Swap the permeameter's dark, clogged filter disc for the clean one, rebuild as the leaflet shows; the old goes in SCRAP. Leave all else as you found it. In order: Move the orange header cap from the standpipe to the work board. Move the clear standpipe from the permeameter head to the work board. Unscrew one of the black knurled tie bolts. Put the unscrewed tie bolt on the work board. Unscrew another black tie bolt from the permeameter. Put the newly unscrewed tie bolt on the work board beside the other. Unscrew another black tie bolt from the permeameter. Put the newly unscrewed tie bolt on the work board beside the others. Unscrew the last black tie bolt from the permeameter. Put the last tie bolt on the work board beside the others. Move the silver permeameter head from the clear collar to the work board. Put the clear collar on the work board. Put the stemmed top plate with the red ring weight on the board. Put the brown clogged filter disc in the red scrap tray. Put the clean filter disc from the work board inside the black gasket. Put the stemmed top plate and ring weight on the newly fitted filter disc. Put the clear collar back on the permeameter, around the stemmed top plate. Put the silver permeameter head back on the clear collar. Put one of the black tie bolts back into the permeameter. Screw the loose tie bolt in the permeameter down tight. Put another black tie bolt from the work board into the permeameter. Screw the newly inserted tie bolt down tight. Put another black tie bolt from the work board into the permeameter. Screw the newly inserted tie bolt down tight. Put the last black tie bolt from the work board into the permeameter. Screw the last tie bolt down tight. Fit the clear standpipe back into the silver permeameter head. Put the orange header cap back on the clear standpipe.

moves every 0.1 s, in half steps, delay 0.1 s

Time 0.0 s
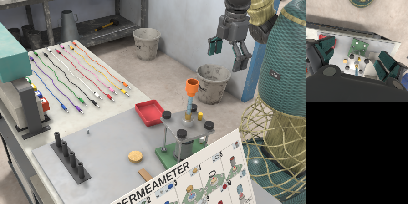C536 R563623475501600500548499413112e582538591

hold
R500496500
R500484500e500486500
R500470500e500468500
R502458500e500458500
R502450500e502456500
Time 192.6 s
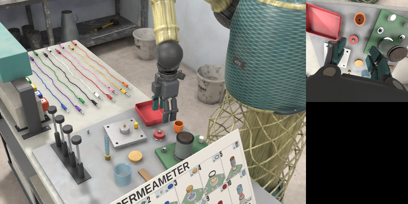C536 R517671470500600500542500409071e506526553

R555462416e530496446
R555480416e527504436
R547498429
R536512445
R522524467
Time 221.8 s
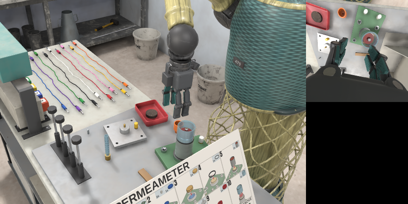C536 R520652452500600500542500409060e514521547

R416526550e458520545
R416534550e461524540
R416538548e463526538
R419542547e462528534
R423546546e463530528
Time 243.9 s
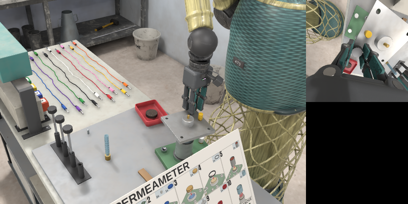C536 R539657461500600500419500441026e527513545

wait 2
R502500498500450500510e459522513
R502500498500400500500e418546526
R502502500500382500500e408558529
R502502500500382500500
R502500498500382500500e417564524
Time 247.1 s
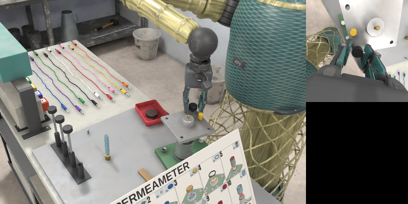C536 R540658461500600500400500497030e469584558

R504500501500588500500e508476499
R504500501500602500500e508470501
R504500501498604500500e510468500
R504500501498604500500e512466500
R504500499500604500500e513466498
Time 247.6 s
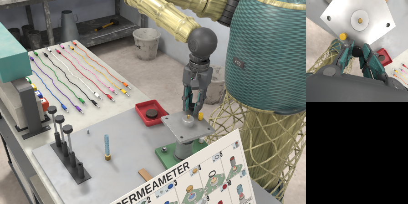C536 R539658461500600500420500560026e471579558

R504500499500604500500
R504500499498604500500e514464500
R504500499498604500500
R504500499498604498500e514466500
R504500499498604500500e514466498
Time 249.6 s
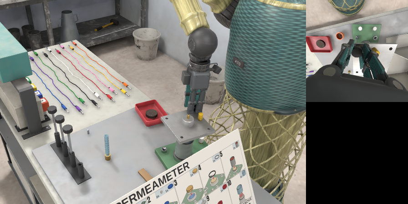C536 R539658461500600500504500400026e504529552

R502500500500616500500e588440475
R502500500500610502500e588446475
R502500500500568502500
R502500500500524502500
hold
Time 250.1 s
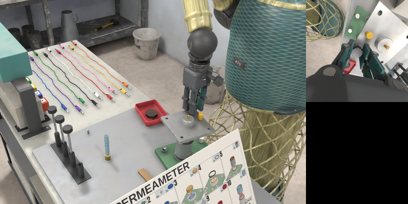C536 R539658461501600500421500439026e523515546

hold
R502500500500450500511e461520514
R502500500500400500500e421546525
R500498500500382500500e410558529
R498500500500382500500e414562526
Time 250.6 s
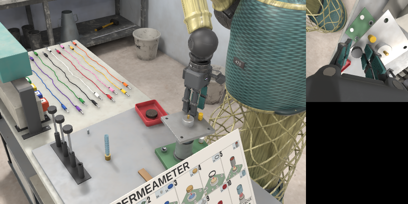C536 R540658461500600500446500416037e516520548

R500500498500384500500e423564521
R500500498502386502500e432562517
R500500500502388502500
R500500500500390500500e445560515
R502500500500390500500e445562513
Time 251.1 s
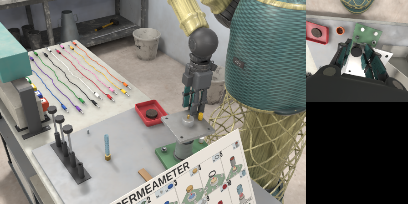C536 R539658461500600500551500414037e496536554

R500502500502392500500e454558508
R500502500502394500500
R502500498502394500500e464552506
R502498498500394500500
R500502500500394500500e469550505
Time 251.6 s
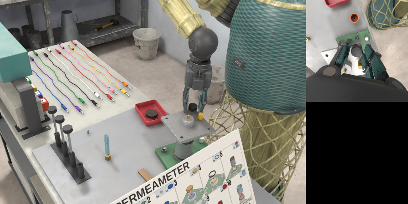C536 R540658461500600500600500499037e484552556

R500502500502394500500
R500500500502394500500e475546502
R502500498500396500500
R500502500500398500500e479542502
R500500500502398500500e479542502
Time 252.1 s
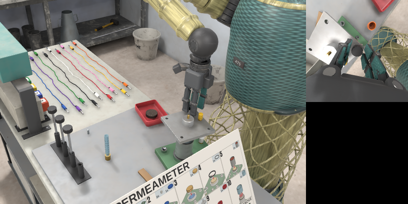C536 R540658461500600500554500584037e477564557

R502500500502398500500e482542501
R502500498500398500500
R500500500500398500500e488532500
R500500500500398500500e488536500
R500500500502398500500e488536498
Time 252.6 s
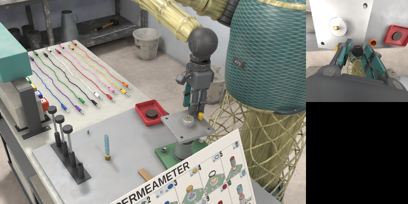C536 R540658461500600500461500592037e472574558

R500500500502400500500
R502500500500398500500e492530497
R502500500500398500500e490534500
R500502500500398500500e492532497
R500500498500438500484
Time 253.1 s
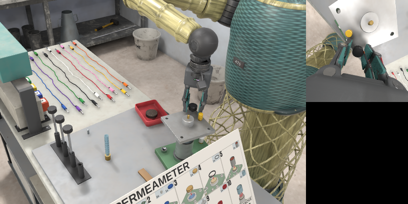C536 R540658461500600500402500519037e469583558

R500500500500518500500e502496498
R502500500500580500500e506480501
R504500501500600500500e508472499
R504500501500602500500e511468498
R504500501498604500494e510468502
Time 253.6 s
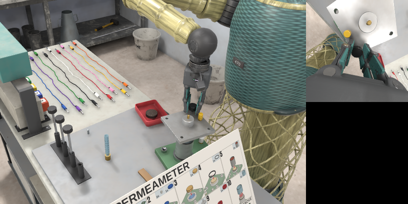C536 R539658461500600500408500539026e470582558

R504500499498604500500e510468500
R504498499500604500500e513466498
R504498499498604498500
R504498499498604500500e514464500
R504498499498602500500
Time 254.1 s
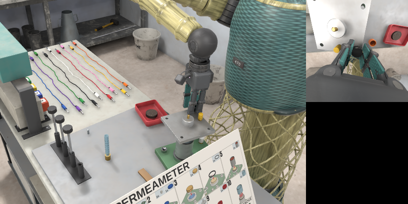C536 R539658461500600500481500598026e473572558

R504498499498602500500e516464499
R505498497498604500500
R505498497498604500500e519460497
R505498497498604500500e521460498
R505498497498606500500e525456498
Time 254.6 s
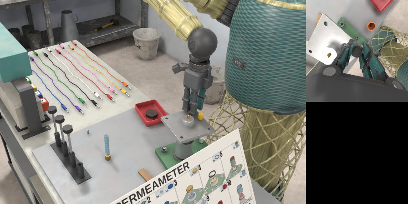C536 R539658462500600501571500571026e478562557

R505498497498608500500e527454497
R503498496498608502500e529450495
R503498496498608502500
R503498496498608502500e538446494
R503498496498608502500
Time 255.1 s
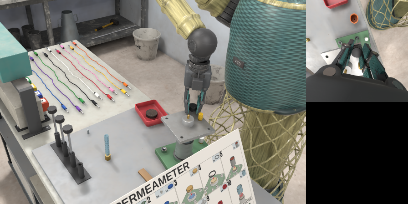C536 R539658462501600501598500478026e485549556

R503498496498610502500e546442490
R503498496498612502500
R500498498498614500500e555440487
R500498498498614500500e559440486
R500498498500614502500e568438481
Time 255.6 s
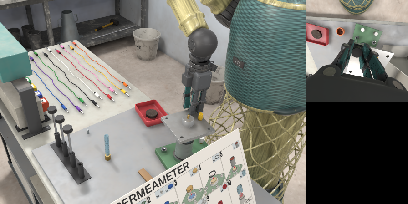C536 R539658461501600500529500404026e498534553

R500498498500616502500
R500498500500618502500e587436477
R502498500500614502500
R500498500500576502500e562460480
R502498500500530502500
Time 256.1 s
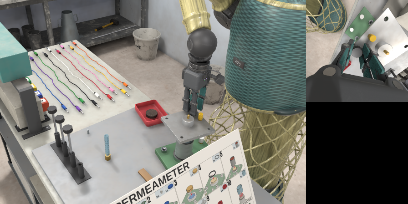C536 R539658461501600500428501430026e519518547

hold
hold
R502498500500450502510e463522514
R502498500500400500500
R500498500500382500500e414558528
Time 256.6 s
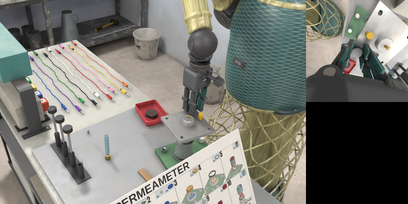C536 R539658461500600500429500430026e518518547

R500500500500382500500e417564524
R500502498500384500500e425564522
R500500498500386500500e434564517
R500500500502388500500e441562514
R500500500502388500500e445560511
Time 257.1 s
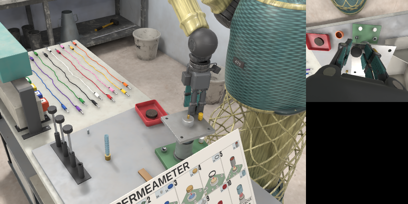C536 R539658461500600500531500405036e497535553

R502500500500390500500e452558510
R502502500500392500500e458554509
R500502500500394500500e464552506
R500500500502394500500e467550504
R500500500502394500500e469550505
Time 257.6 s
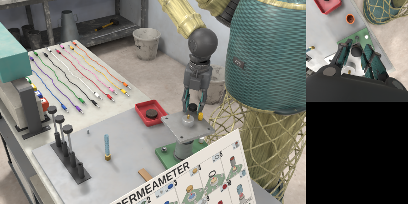C536 R539658461500600500598500479036e485550556

R500500498500394500500e473548503
R502500498500394500500e475544502
R502500500500396500500e477542502
R502502500500398500500e481538503
R500500500500398500500e481542503
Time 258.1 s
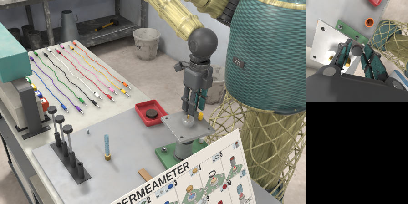C536 R540658461500600500570500572036e477563557

R500500500502398502500
R500500500502398502500e486536498
R502500498500398500500
R502502500500398500500e486538502
R500500500502398500500e486536498
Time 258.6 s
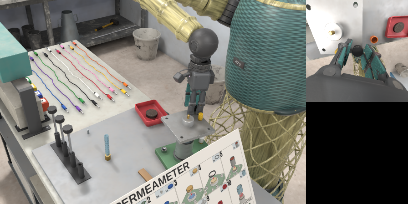C536 R540658461500600500480500598036e473573558

R500500500502398500500e488534498
R500500498500398500500e490532500
R500500500500398500500e490532500
R500500500502398500500e490532498
R502500500502398500500
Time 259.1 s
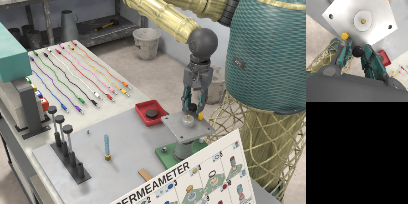C536 R539658461500600500408500538036e469583558

R502502500500436500485
R500500500500518500500e500498500
R500500500500580500500e504484499
R504498499500600500500e508472499
R504498499498604500500e510470502
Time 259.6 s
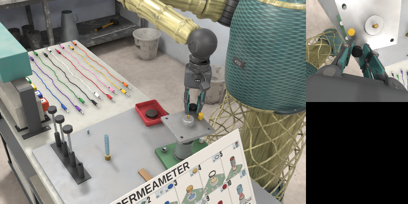C536 R539658461500600500402500521027e469584557

R504498499498604500494
R504498499500602500500e511466498
R504498499500602500500e510470500
R504498499498604500500e512468500
R504498499498604500500
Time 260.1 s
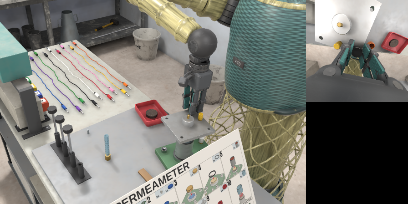C536 R539658461500600500462500593026e472576558

R504498499498602500500e516460499
R504498499498602500500e514466498
R504498499498602500500e516466499
R505498497498602500500
R505498497498604500500e521458498
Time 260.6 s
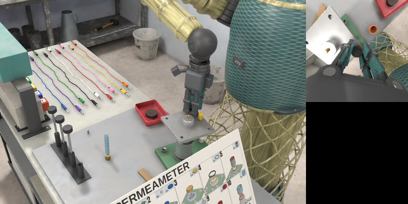C536 R539658461500600500555500583026e476566557

R505498497498606500500e521460498
R503498496498608500500e525454496
R503498496498608502500e529450497
R503498496498608502500e531450495
R503498496498608502500
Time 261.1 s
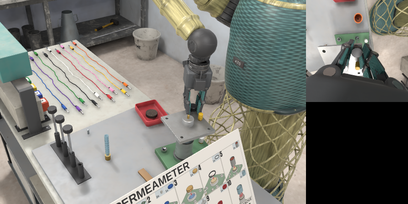C536 R539658461500600501600500498026e482554556

R503498496498608502500e540444493
R503498496498610502500
R502498498498612502500e549442488
R502498498498612502500
R502498498498612500500e559438486
